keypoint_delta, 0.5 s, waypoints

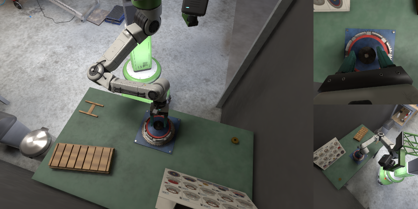R 16 858 386, -4 88 -48, -100 0 7, 62. Base. Camera 970, 1 86 51, 100 -1 0

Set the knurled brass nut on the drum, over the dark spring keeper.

R584464491520498509520499484 B500500500
